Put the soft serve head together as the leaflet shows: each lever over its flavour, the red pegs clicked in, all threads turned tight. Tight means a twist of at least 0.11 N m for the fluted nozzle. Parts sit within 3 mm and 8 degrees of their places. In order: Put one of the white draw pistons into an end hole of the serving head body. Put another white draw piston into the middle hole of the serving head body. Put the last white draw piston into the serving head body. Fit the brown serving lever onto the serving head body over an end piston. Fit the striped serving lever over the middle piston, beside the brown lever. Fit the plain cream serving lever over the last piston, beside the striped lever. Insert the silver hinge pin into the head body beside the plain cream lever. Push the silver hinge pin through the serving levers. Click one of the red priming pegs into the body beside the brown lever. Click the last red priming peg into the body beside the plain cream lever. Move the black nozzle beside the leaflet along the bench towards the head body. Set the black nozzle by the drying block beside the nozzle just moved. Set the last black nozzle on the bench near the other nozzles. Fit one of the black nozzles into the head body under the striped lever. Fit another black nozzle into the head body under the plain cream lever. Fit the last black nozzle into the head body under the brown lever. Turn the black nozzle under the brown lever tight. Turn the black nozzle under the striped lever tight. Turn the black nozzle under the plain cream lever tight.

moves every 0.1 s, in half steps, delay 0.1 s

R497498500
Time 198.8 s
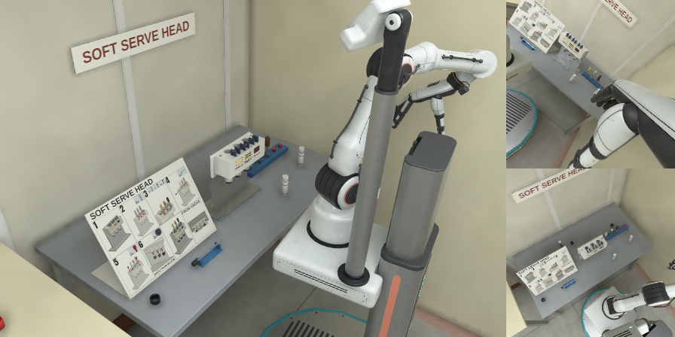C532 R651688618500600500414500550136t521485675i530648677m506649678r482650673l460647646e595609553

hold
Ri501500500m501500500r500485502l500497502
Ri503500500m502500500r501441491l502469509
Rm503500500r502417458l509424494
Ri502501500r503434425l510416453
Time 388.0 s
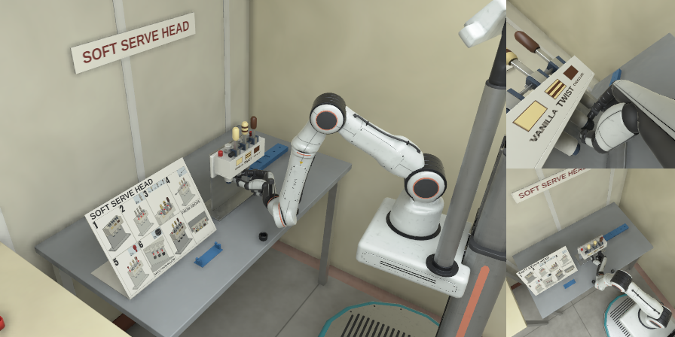C532 R493749631413510548549501587013t523543676i522590677m510564589r485561579l469559573e560648564

hold
Rt501514496i502488497
Rt500505499i500496499
R501504501497500500500t500499500i500501500l500500501
Rt500499500i500501500l500500501
Rt500498500i500502500l501500500
Rt499498500l501500500
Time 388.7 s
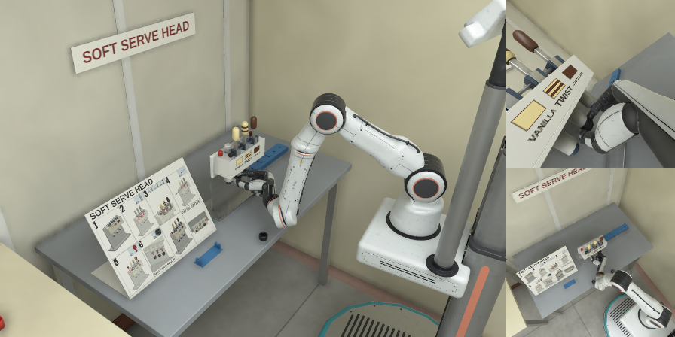C532 R493750631413511548549502587016t524540677i522591678m510564589r485561579l468559573e560648564

Rt499497500i499504500
Ri499505500
hold
Ri499505500
hold
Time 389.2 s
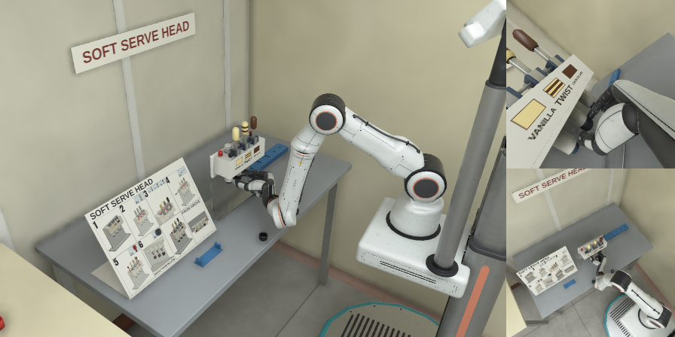C532 R492750630413511548549502587020t523538677i522593677m510564589r485561579l469559573e560649564

Ri500505501
Ri500505501r501500500l499500500
Ri500505501
Ri500505501
R507496501r499500500l501500500
R529494488
R552492471
R565494445t500499500i500499500m500499505r500499502l501500502
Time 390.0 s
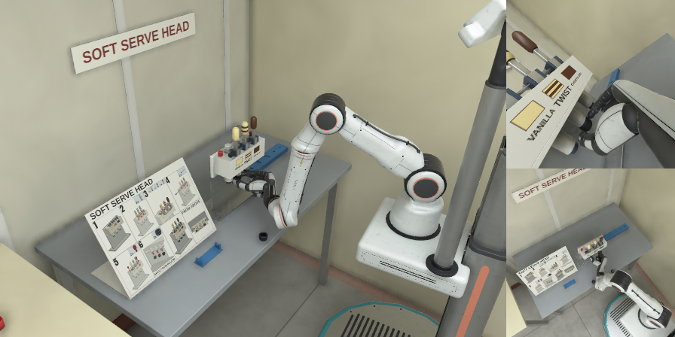C532 R495750629413511548549502587022t523538677i522598678m510564589r485561579l468559573e560648563

R563498422501502501500t499499500i500498500m499499508r500499505l502497507
R555502407501504501500m499500508r501496507l501498504
R544508402501506501500m500499508r500498508l501498507
R536510399m500499507r500500505l501499506
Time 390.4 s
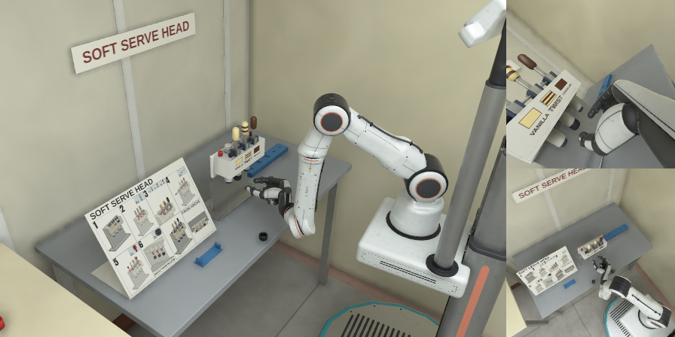C532 R508750614414512549550502587022t522537677i522597678m509563597r486558585l469557578e560645553

R535514397503504500500m500499505r500500506l501498504
R535524400503506500500m500500503r500500503l501500502
R534534404501506501500r500500503l501500501
R533548409501504501500
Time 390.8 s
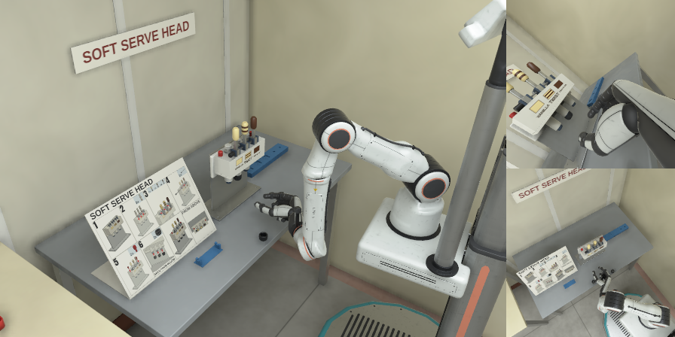C532 R516753593416511553554501584021t522537677i522597678m509561604r486557592l470555583e559648532

R530558412501504501500l500500501
R528568420500504500500i499500500
R524572431500504500500
R518562449500502500500
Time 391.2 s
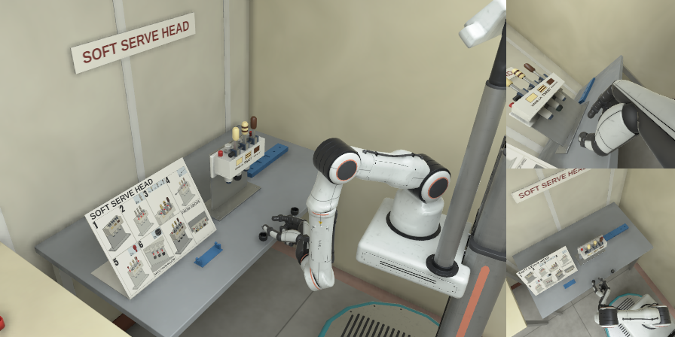C532 R523765574418510557557500582021t522537677i522597678m509561605r486558594l470556585e559661512

R514548467500502500500
R506526484
R502510494
hold
